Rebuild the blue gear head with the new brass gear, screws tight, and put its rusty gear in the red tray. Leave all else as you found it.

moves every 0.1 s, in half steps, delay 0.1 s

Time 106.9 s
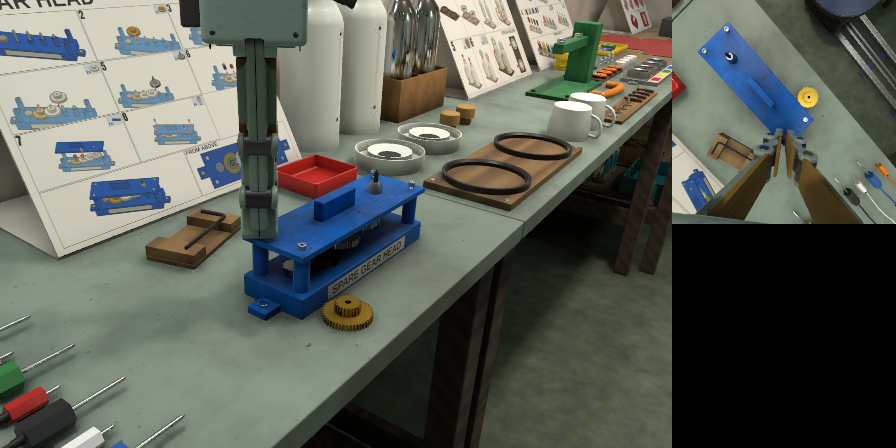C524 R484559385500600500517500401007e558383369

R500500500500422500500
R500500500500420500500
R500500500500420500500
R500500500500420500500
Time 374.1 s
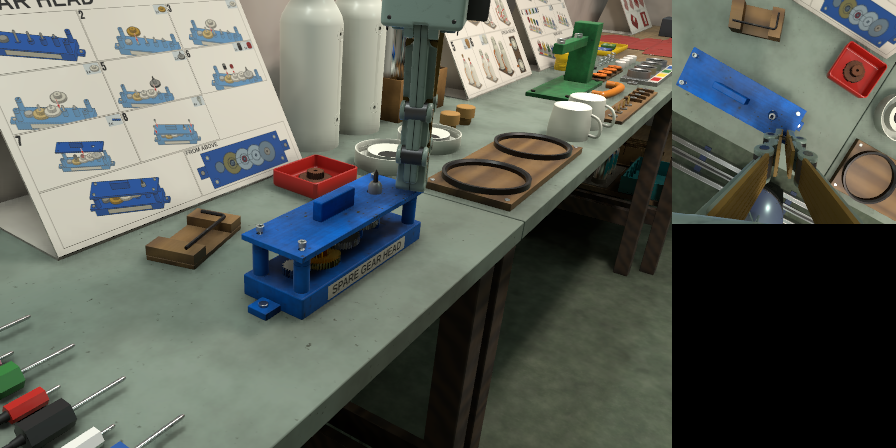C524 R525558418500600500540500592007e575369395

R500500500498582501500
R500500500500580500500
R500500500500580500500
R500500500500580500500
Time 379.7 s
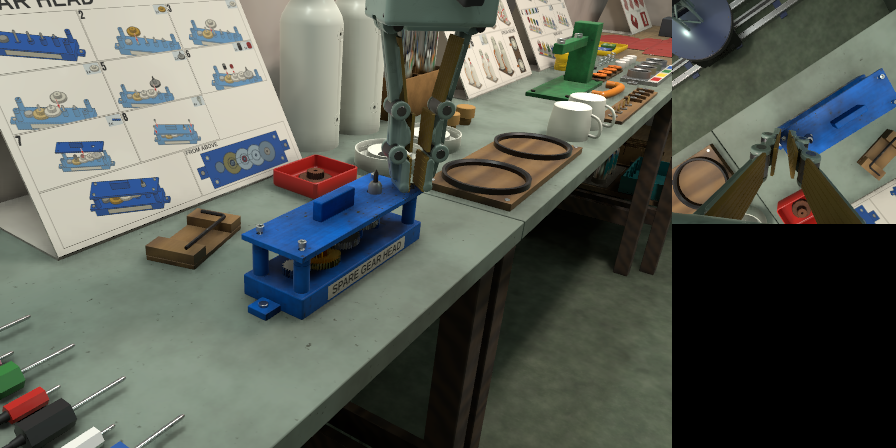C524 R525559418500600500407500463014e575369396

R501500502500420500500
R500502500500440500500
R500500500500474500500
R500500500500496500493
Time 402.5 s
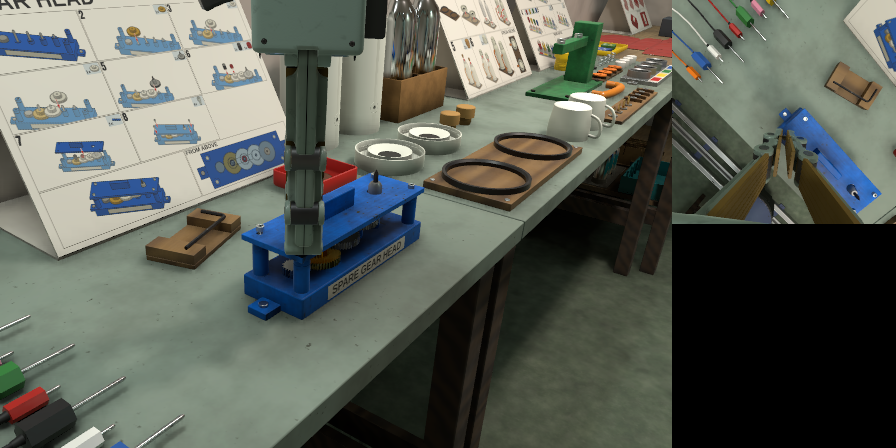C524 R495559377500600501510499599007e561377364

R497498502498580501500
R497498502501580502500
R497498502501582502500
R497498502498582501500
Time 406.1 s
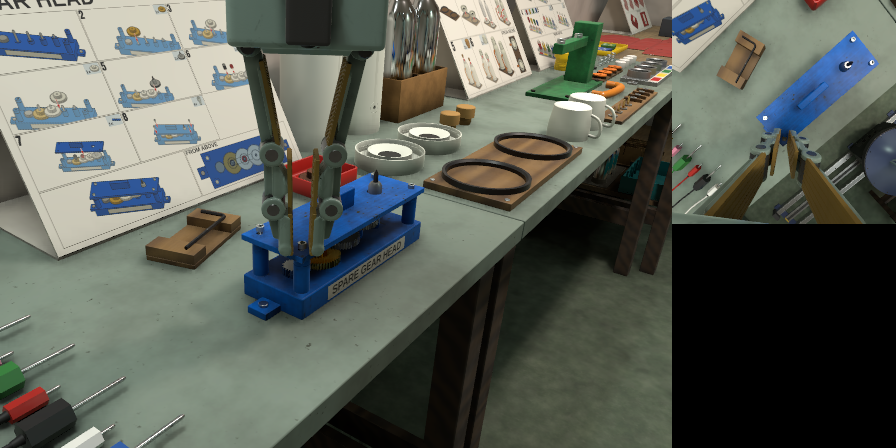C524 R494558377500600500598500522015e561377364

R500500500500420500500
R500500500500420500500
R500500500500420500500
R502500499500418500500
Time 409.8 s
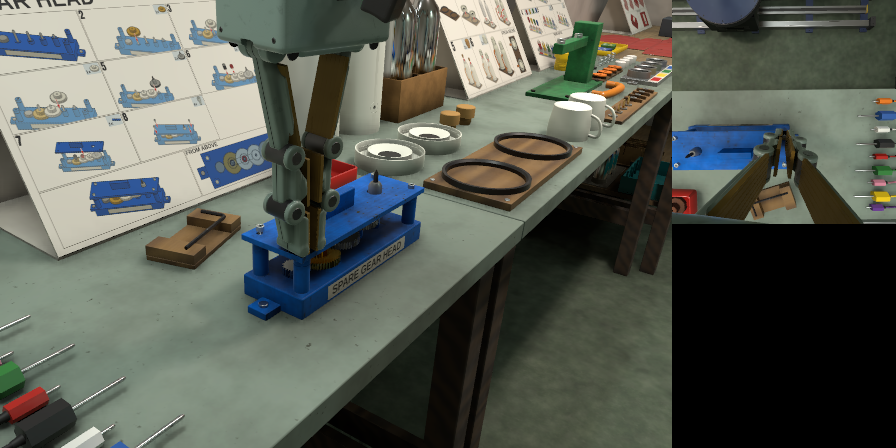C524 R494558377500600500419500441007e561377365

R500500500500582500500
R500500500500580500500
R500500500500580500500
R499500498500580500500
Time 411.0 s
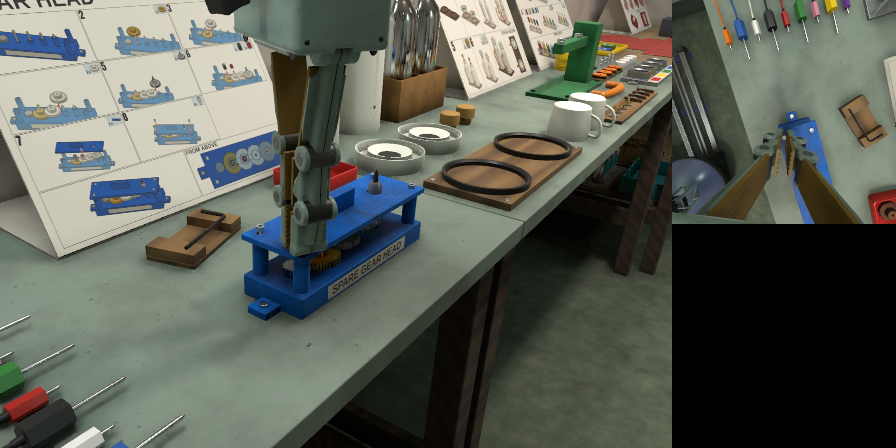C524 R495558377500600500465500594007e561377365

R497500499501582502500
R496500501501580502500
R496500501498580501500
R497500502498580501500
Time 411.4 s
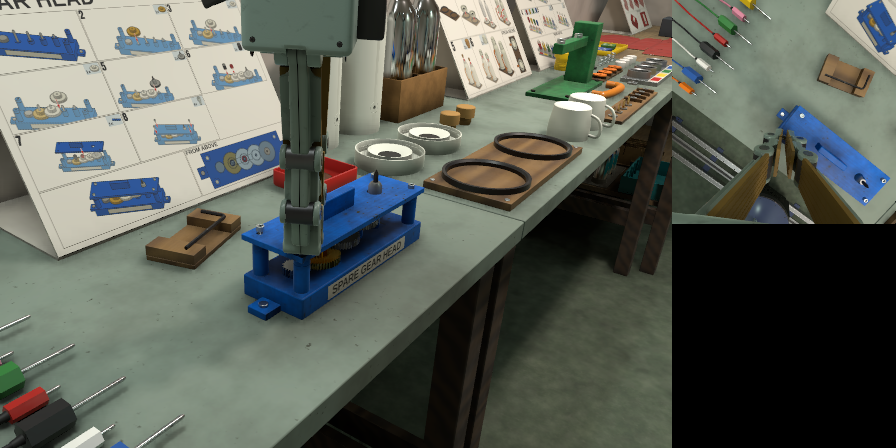C524 R495558377500600500525500597007e561377364

R497500502500580500500
R497500502500580500500
R497500502501582502500
R497500502501582502500
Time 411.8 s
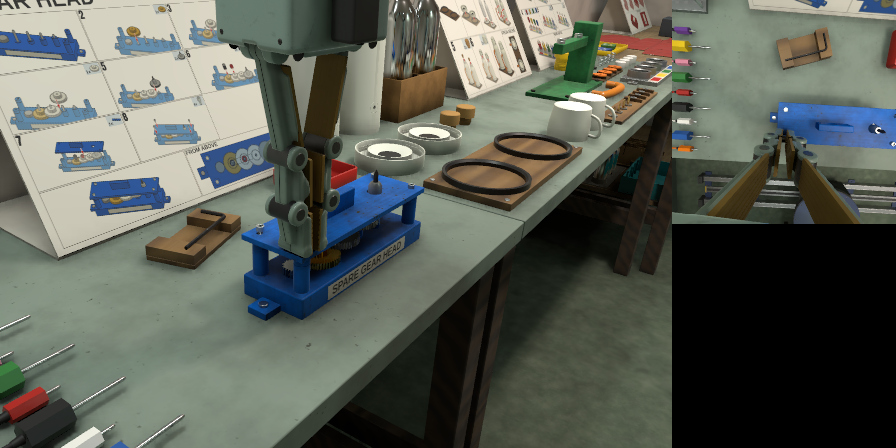C524 R495558377501600500577500564007e561377365

R498500501501580502500
R498500501501580502500
R498500501500580500500
R499500503498580501500
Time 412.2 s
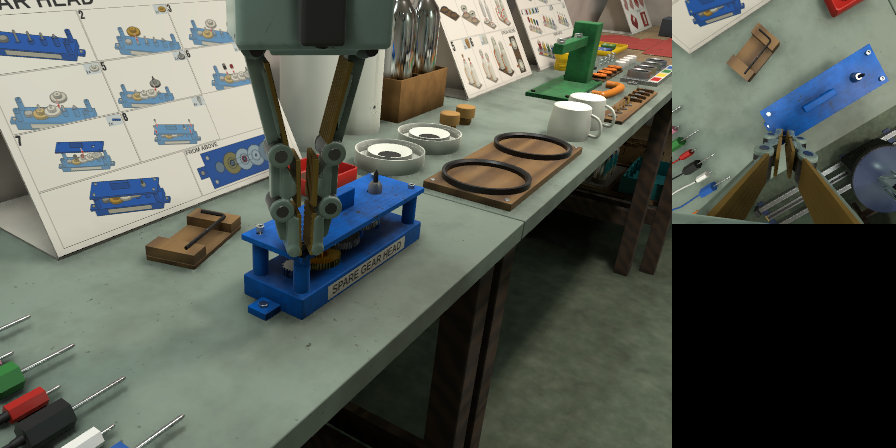C524 R495558377500600500600500509007e561377364

R499500503498580501500
R499500503501582502500
R499500503502582499500
R498500501500580500500
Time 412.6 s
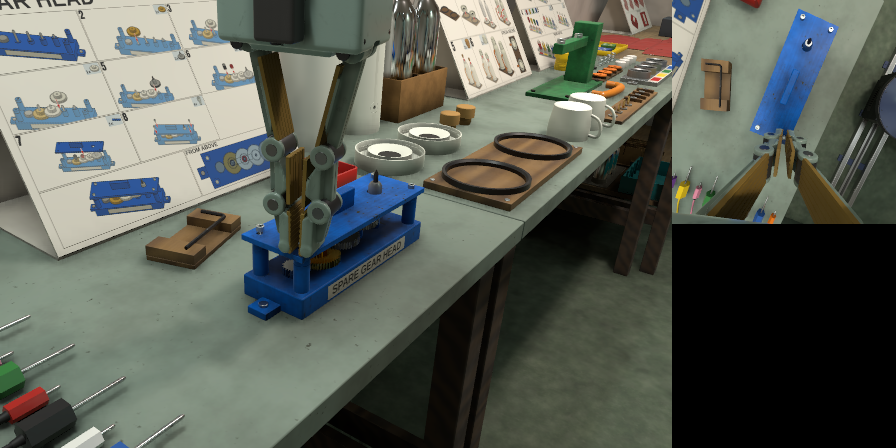C524 R495558377500600500586500450007e561377365

R498500501500580500500
R498500501500580500500
R499500503500580500500
R499500503501582502507
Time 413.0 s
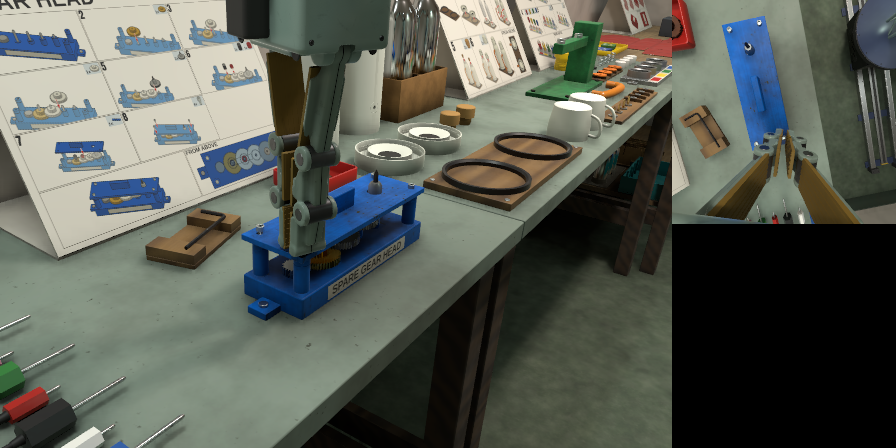C524 R495558377500600499542499409007e561377365

R498500501501560502500
R498500501500526500500
hold
hold
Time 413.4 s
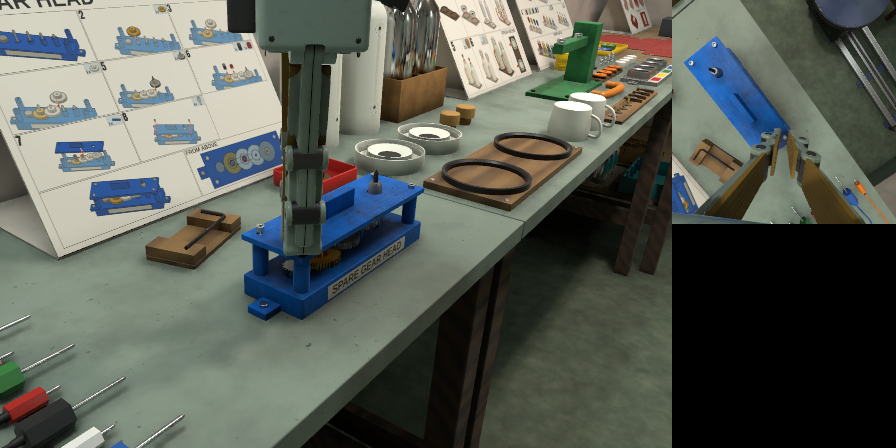C524 R494558378500600500515500401014e561377365

hold
hold
R500500500500494500500
R502500499500466500500
R500500500500436500500
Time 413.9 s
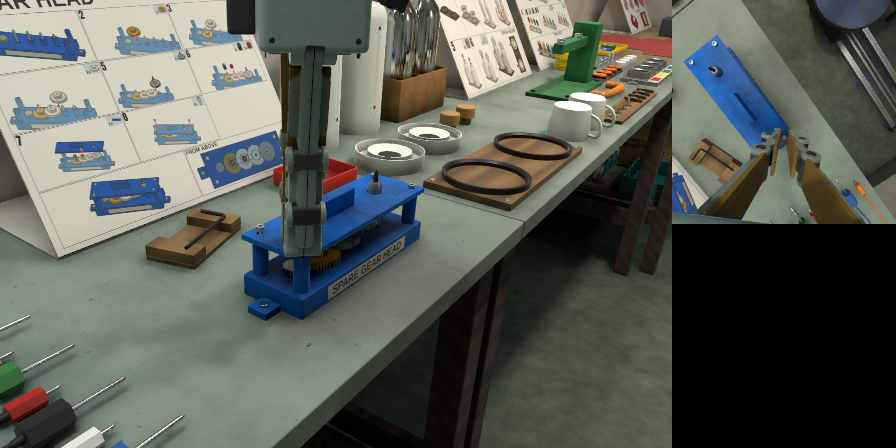C524 R494558377500600500520500402014e561377365

R500500500500420500500
R500500500500418500500
R500500500500420500500
R500500500500420500500
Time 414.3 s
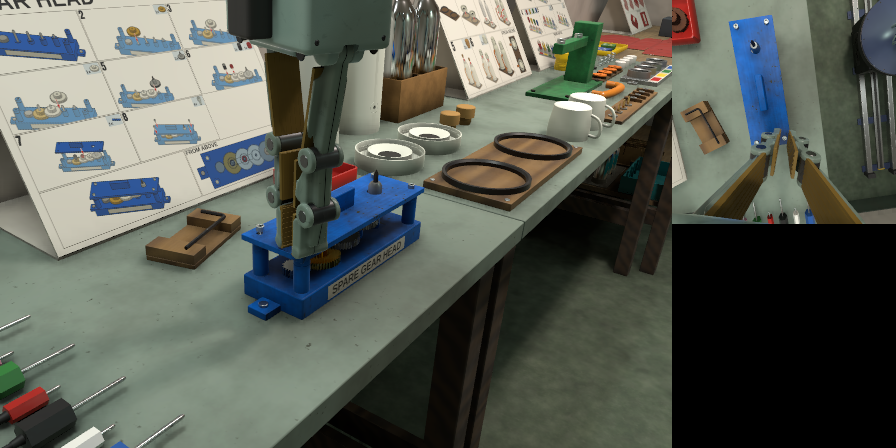C524 R494558377500600500571500430014e561377365

R500500500500418500500
R500500500500420500500
R500500500500420500500
R500500500500420500500
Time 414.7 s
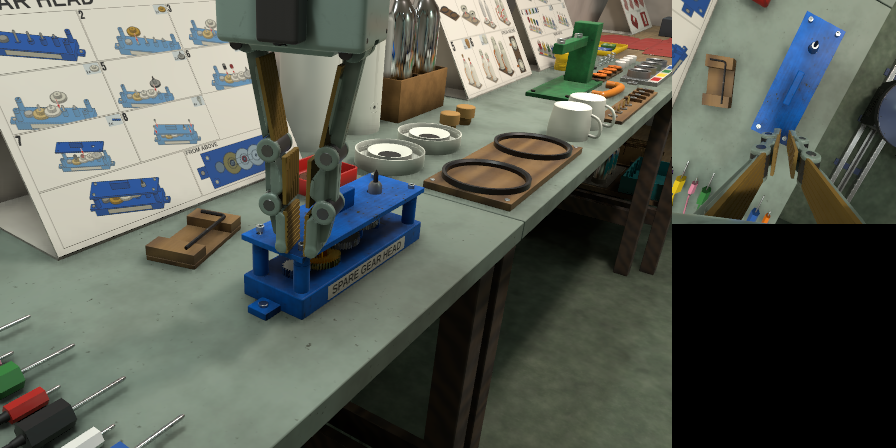C524 R494558377500600500599500484014e561377365

R500500500500418500500
R500500500500418500500
R500500500500420500500
R500500500500420500500
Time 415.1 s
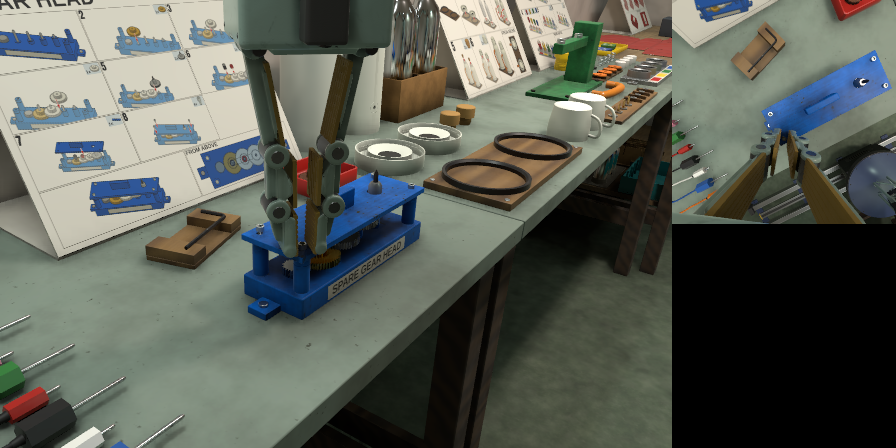C524 R494558377500600500590500544014e561377365

R500500500500420500500
R500500500500420500500
R500500500500420500500
R500500500500420500500
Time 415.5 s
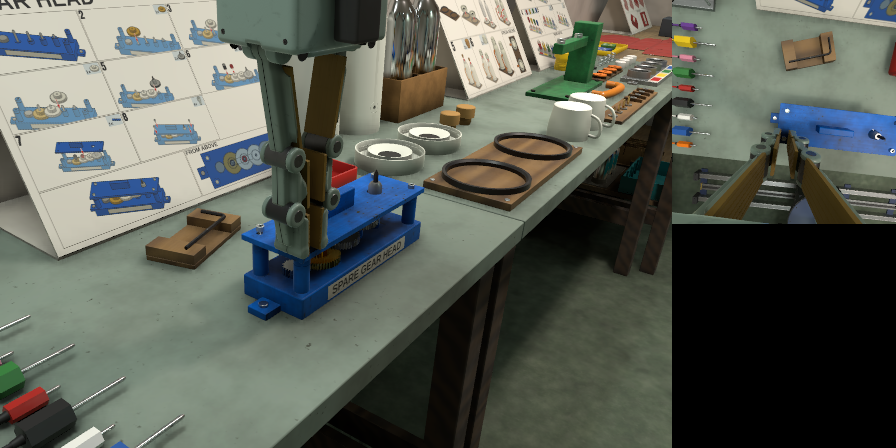C524 R494558377500600500548500587014e561377365

R500500500500420500500
R500500500500418500500
R500500500500418500500
R500500500500420500500
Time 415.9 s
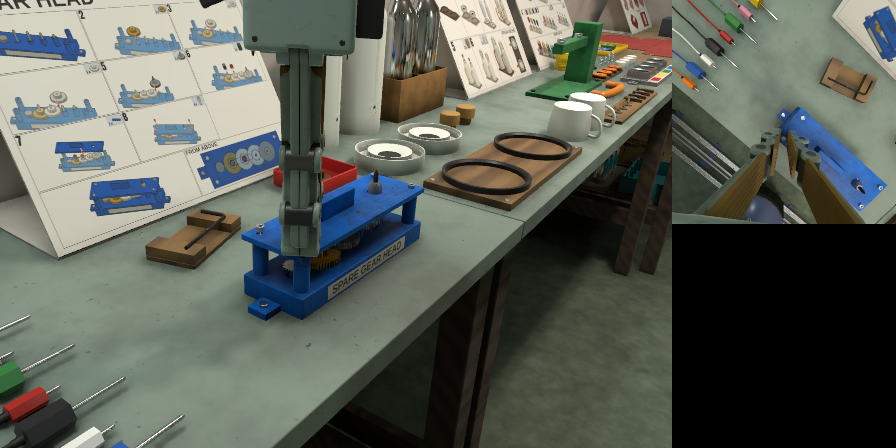C524 R494558377500600500489500599014e561377365

R500500500500420500500
R500500500500420500500
R500500500500420500500
R500500500500418500500
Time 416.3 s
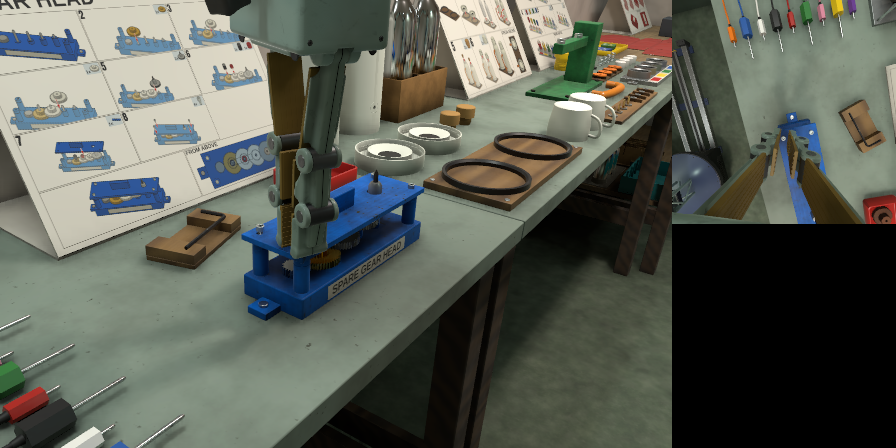C524 R494558377500600500434500575014e561377365

R500500500500418500500
R500500500500420500500
R500500500500420500500
R500500500500420500500
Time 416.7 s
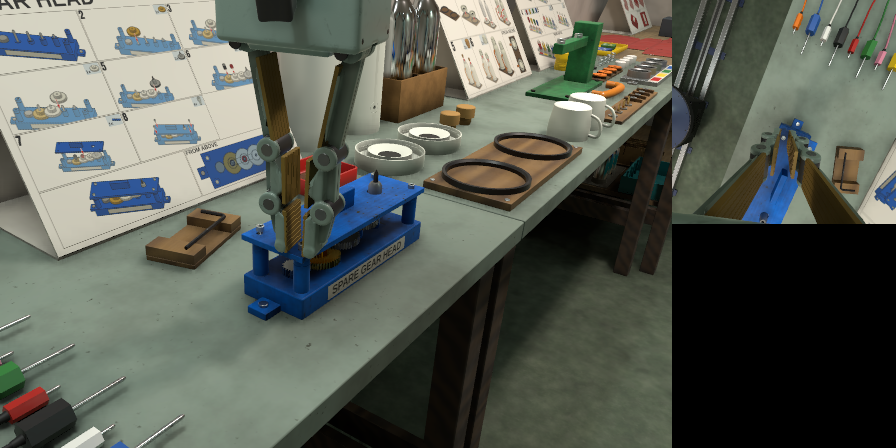C524 R494558377500600500403500523014e561377365

R500500500500420500500
R500500500500420500500
R500500500500418500500
R500500500500418500500
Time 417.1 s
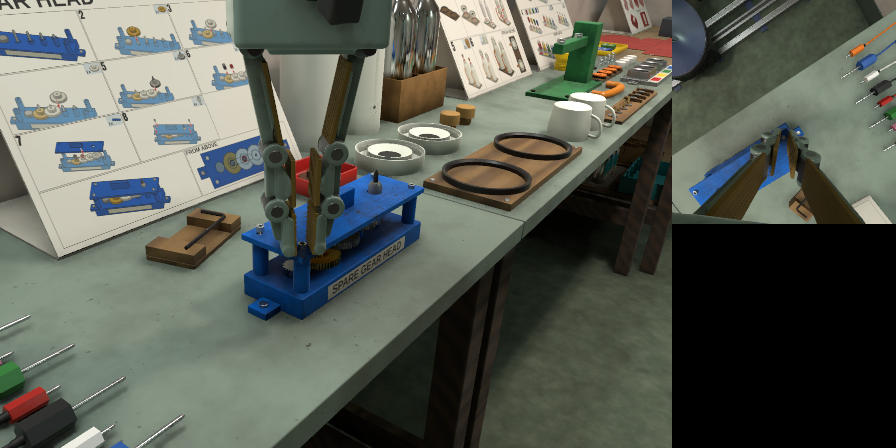C524 R494558377500600500407500463014e561377364

R500500500500420500500
R500500500500422500500
R500500500500440500500
R500500500500474500500
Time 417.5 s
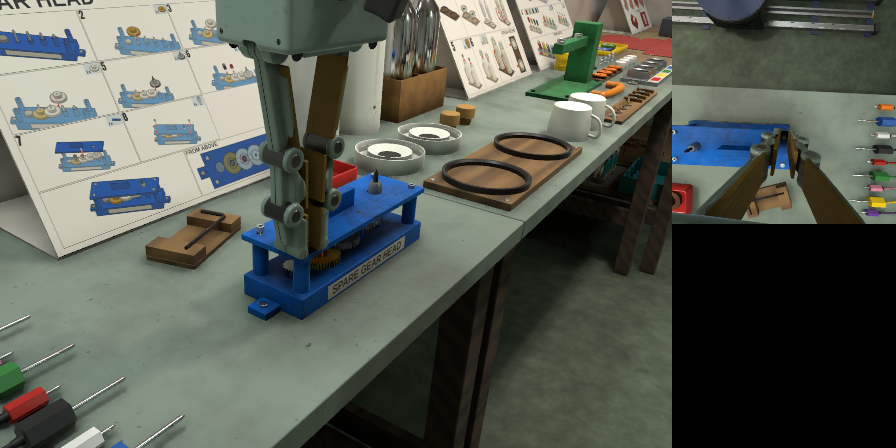C524 R494558377500600500444500417014e561377364

hold
R500500500500500500493
hold
hold
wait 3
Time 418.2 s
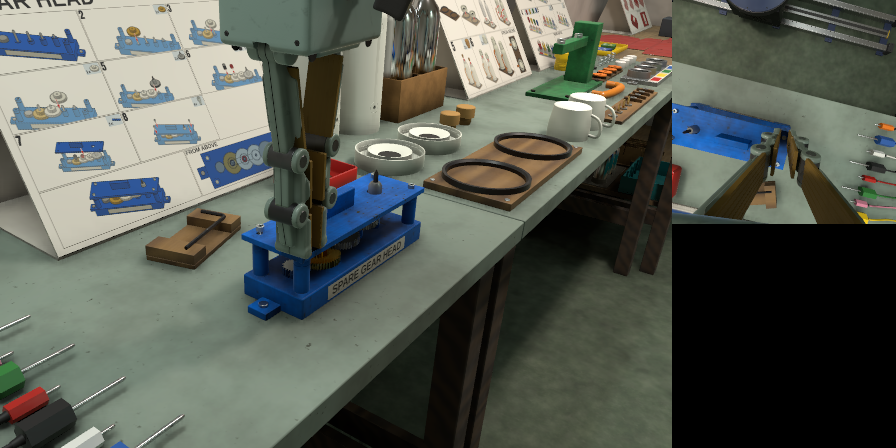C524 R494558377500600500449500414014e561377364

hold
hold
hold
R500500500500500500497
hold
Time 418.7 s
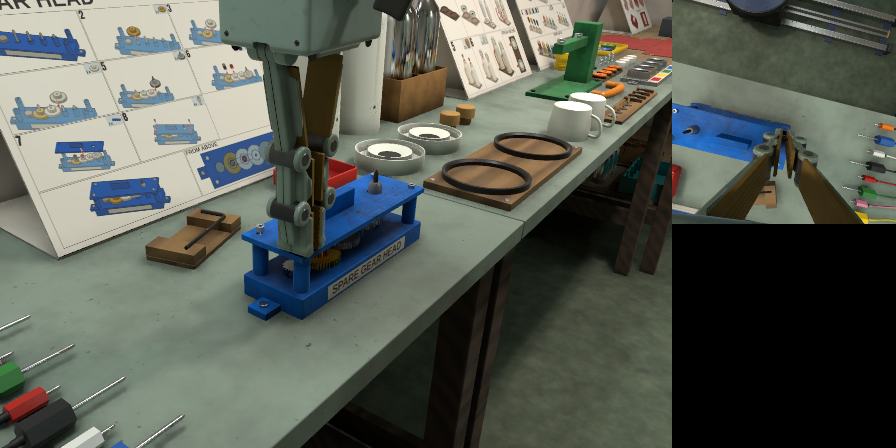C524 R494558377500600500449500414007e561377364

hold
R500500500500534500500
R500500500500570500500
R500500500500582500500
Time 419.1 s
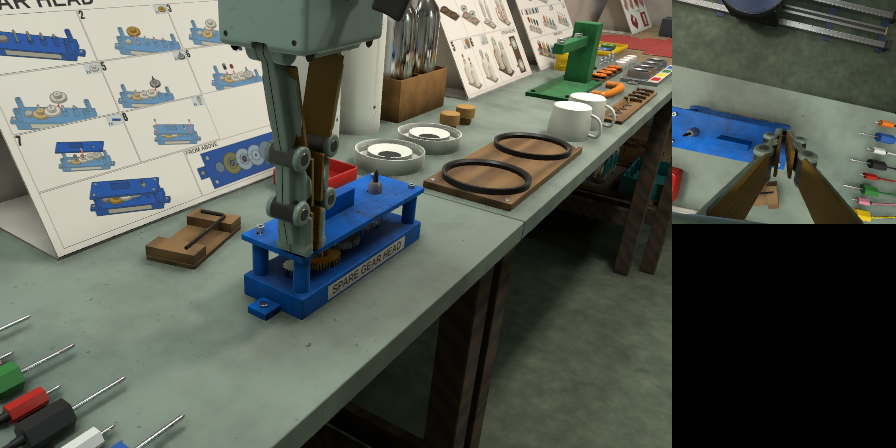C524 R494558377500600500435500424007e561377364

R500500500498580501500
R500500500500580500500
R500500500500582500500
R500500500500582500500
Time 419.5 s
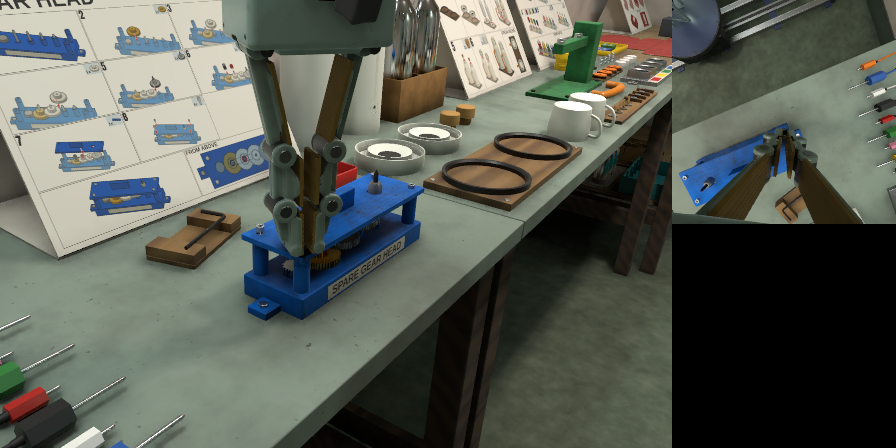C524 R495558377500600500403500476007e561377365

R500500500500580500500
R499500498500580500500
R499500498500580500500
R497500499500580500500
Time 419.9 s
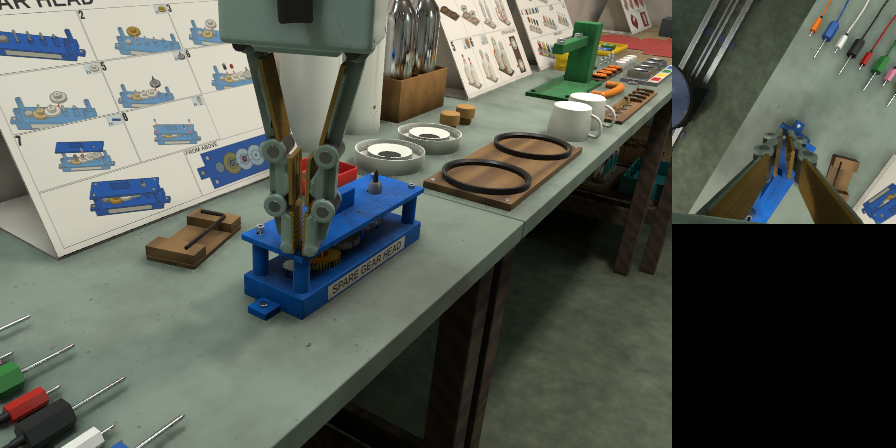C524 R495558377500600500407500536007e561377365

R497500499500580500500
R497500499500582500500
R497500499498580501500
R498500501499580503500
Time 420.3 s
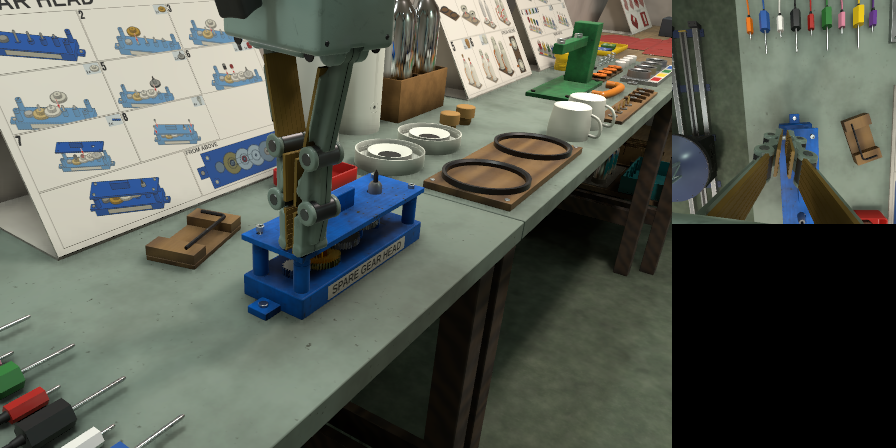C524 R495558377501600500445500583006e561377365

R498500501501582502500
R497500499500580500500
R497500499500580500500
R497500502500580500500
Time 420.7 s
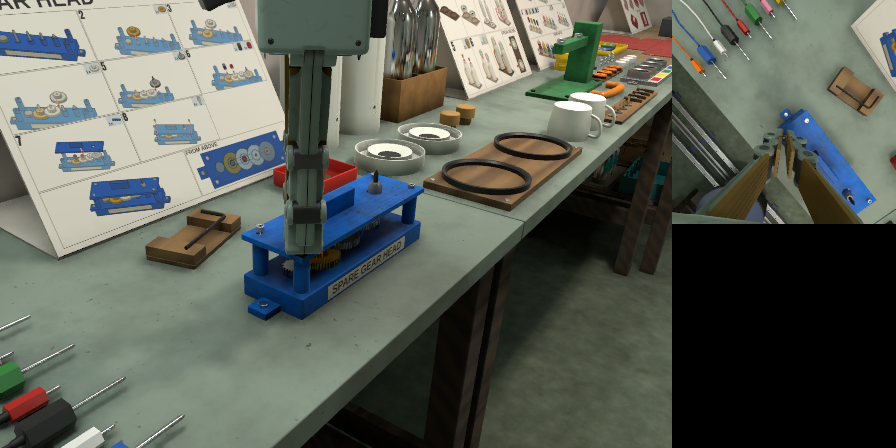C524 R495558377500600500503500600006e561377364

R497500502498580501500
R497500502499580503500
R497500502501580502500
R497500502500580500500
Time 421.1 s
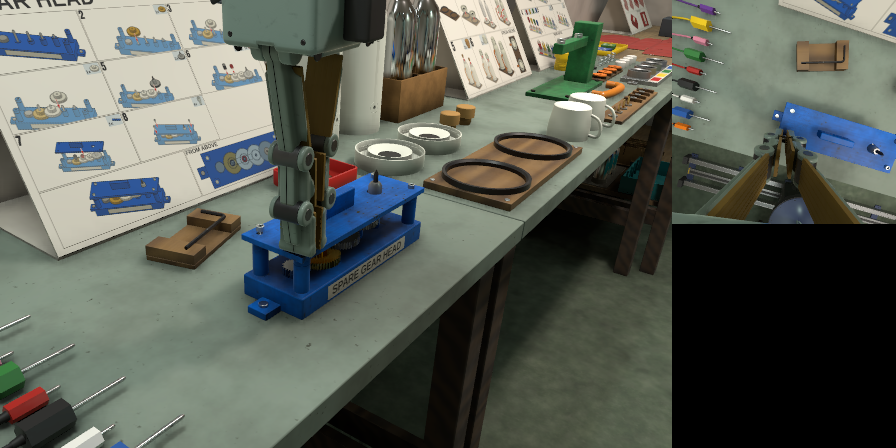C524 R495558377500600500560500580006e561377364

R497500502500582500500
R497500502501582502500
R498500501501580502500
R499500503501580502500
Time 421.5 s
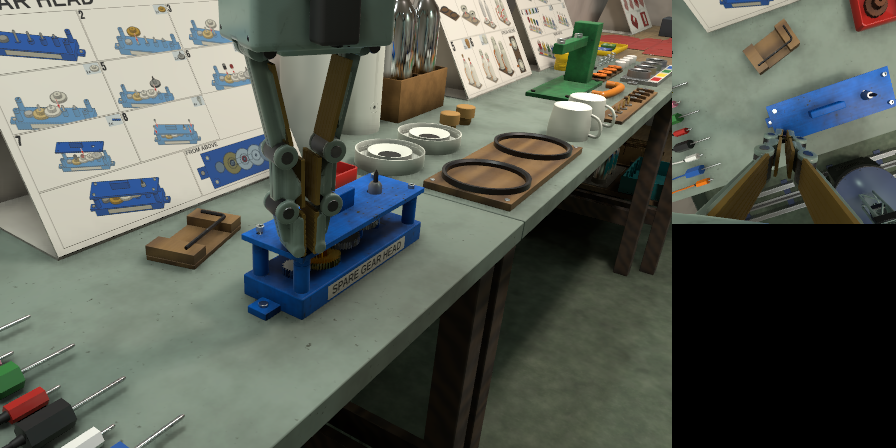C524 R495558377500600500595500531006e561377364

R499500503500580500500
R499500503500580500500
R499500503500582500500
R499500503501582502500
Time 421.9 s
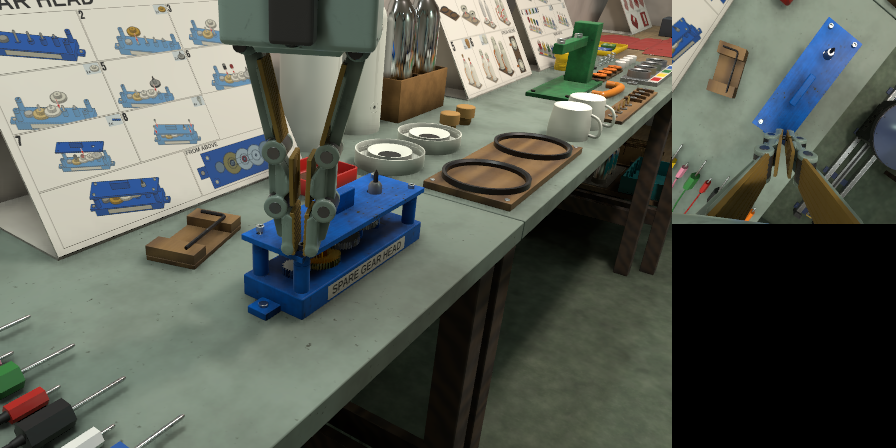C524 R495558377500600500596500471006e561377365

R499500503501580502500
R499500503500580500500
R499500503500580500500
R499500503500582500500
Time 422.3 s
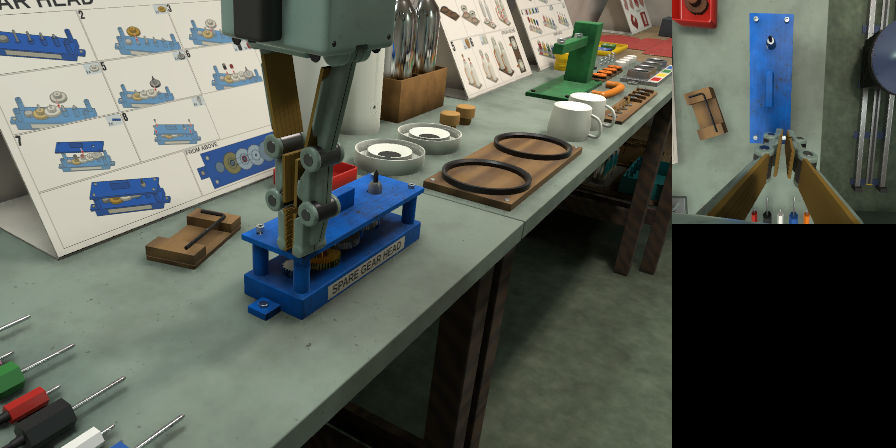C524 R494558377500600500561500421006e561377365

R499500503500580500507
R499500503500560500500
R501500502501526502500
hold
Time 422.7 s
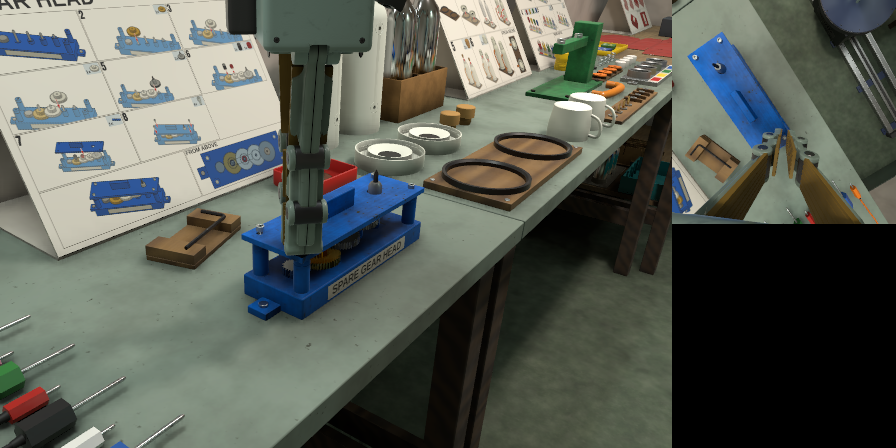C524 R494558378500600499516499401014e561377365

hold
hold
R500500500500494500500
R500500500500466500500
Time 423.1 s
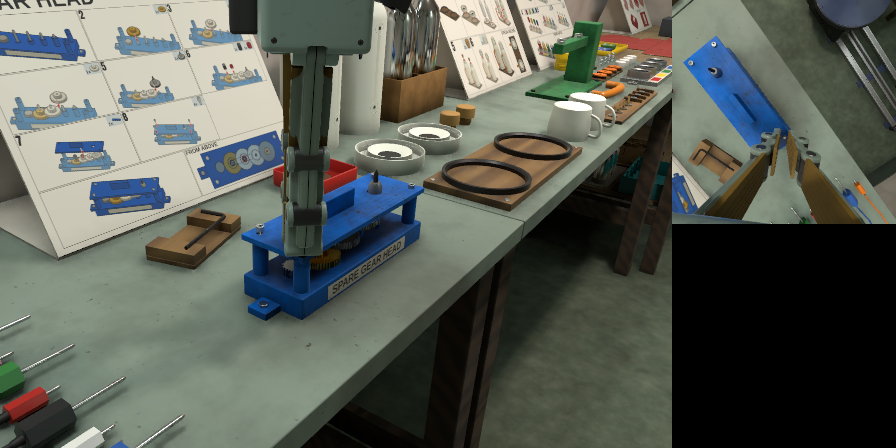C524 R495558377499600500516500401014e561377365

R500500500502436499500
R500500500502420499500
R499500498500418500500
R500500500500420500500
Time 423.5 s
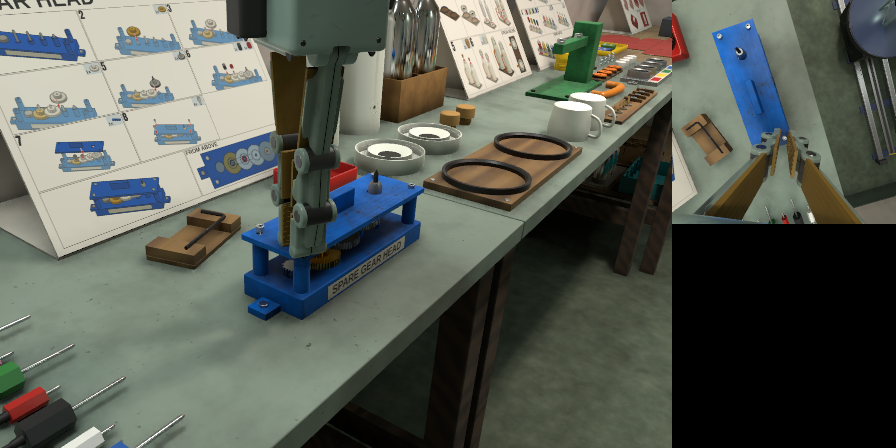C524 R494558377500600500560500420014e561377364

R500500500500420500500
R500500500500420500500
R500500500500418500500
R500500500500418500500
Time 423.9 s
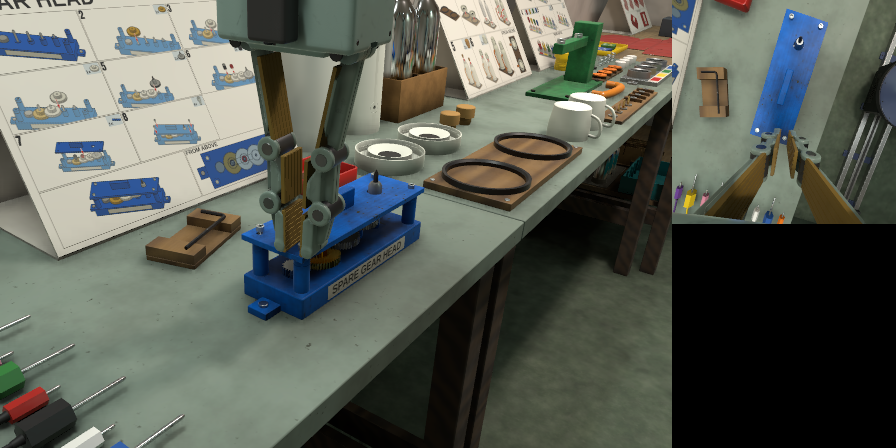C524 R494558377500600500595500469014e561377365

R500500500500420500500
R500500500500420500500
R500500500500420500500
R500500500500420500500
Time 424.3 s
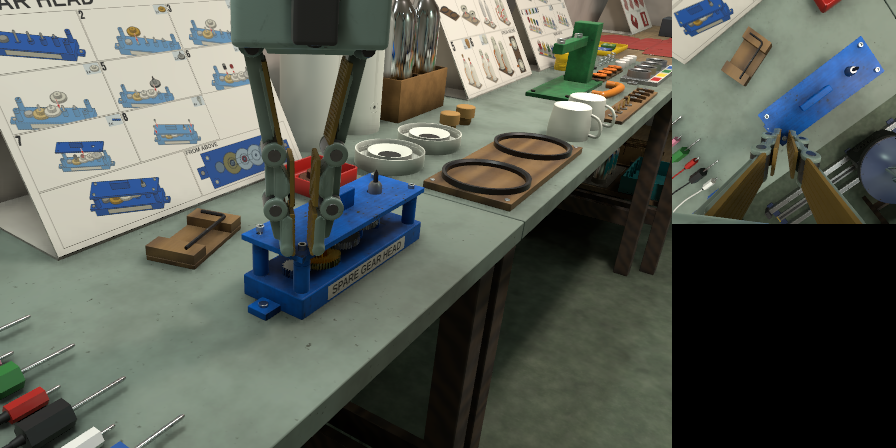C524 R494558377499600500595501530014e561377365

R500500500500420500500
R500500500502420499500
R500500500502418499500
R500500500500418500500
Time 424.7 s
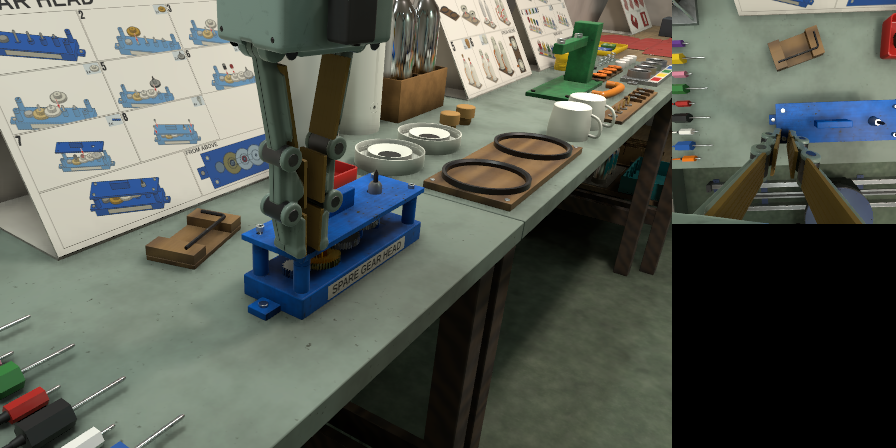C524 R494558377500600500561500579014e561377364

R500500500500420500500
R500500500500420500500
R500500500500420500500
R501500502500420500500
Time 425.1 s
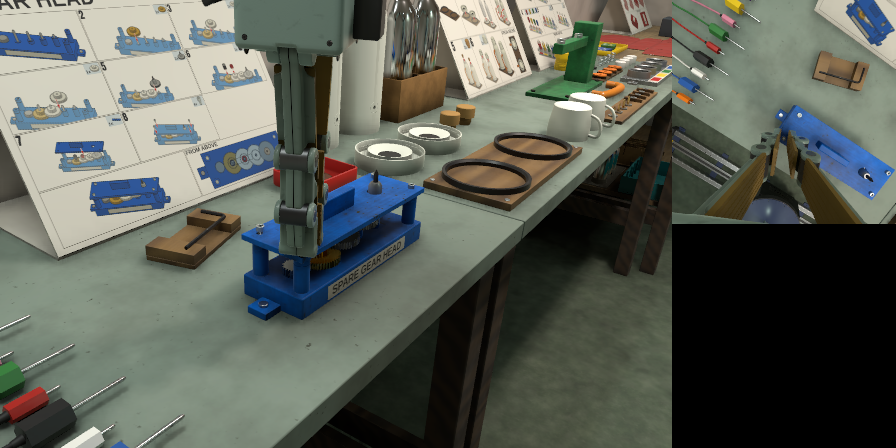C524 R494558377500600500504500600014e561377365

R500500500500420500500
R500500500500418500500
R500500500500418500500
R500500500500420500500
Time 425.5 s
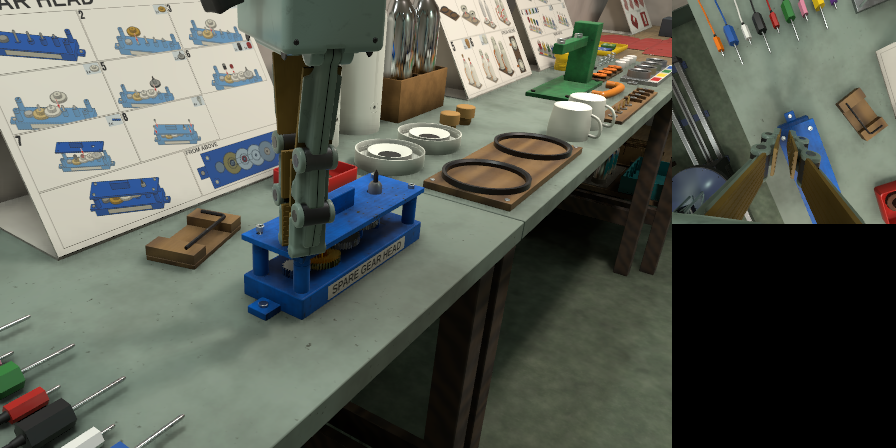C524 R495558377500600500446500584014e561377365

R500500500500420500500
R500500500500420500500
R500500500500420500500
R500500500500420500500
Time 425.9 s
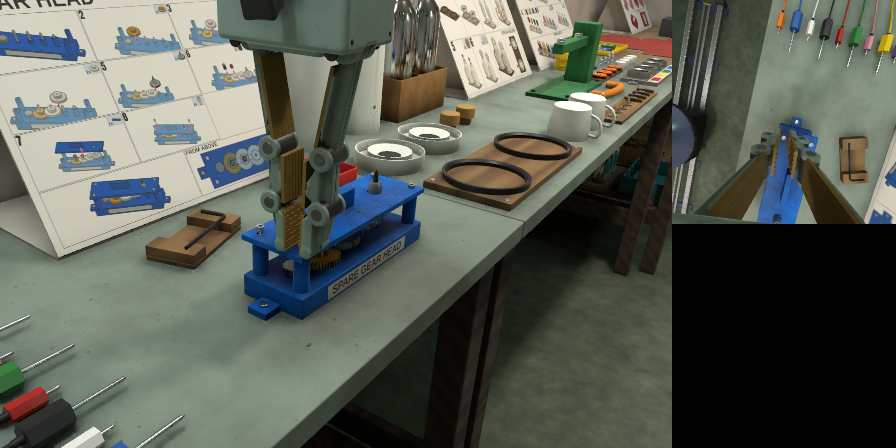C524 R495558377500600500407500538014e561377365

R500500500500420500500
R500500500500420500500
R500500500500420500500
R500500500500418500500
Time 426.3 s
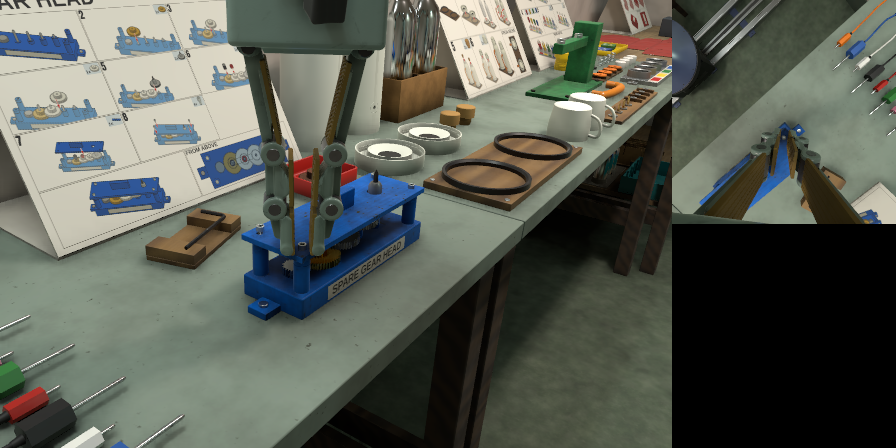C524 R495558377500600500402500478014e561377365

R500500500500418500500
R500500500500420500500
R500500500500420500500
R500500500500440500500
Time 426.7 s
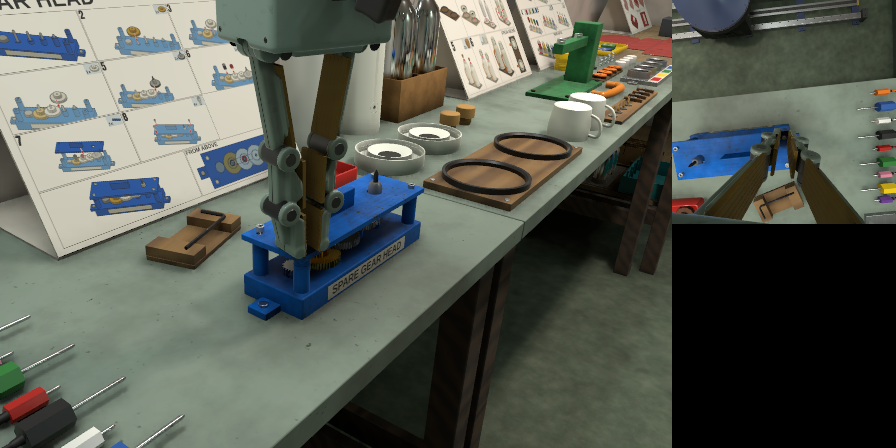C524 R495558377500600500433500426014e561377365

R500500500500474500500
hold
R500500500500500500493
hold
hold
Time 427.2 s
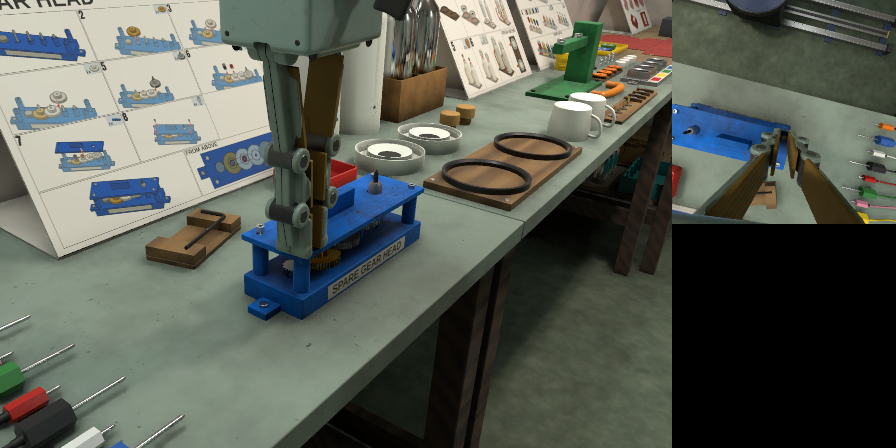C524 R495558377500600500449500414014e561377365

hold
hold
hold
hold
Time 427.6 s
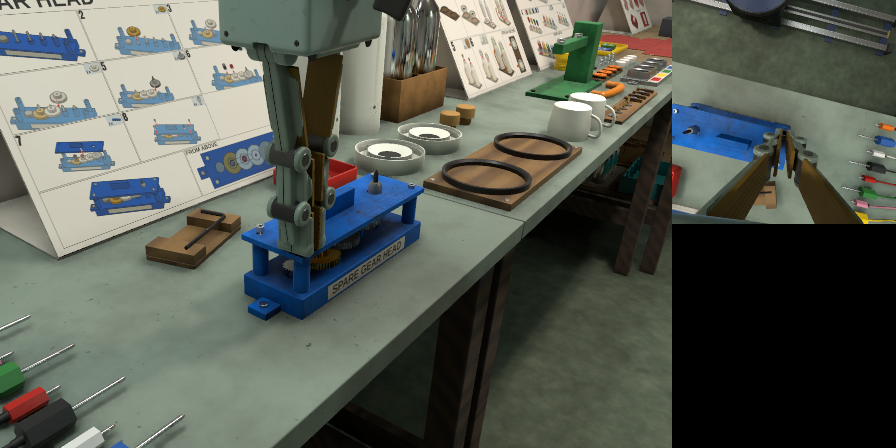C524 R495558377500600500449500414007e561377364

hold
R500500500500534500500
R500500500500568500500
R500500500500582500500
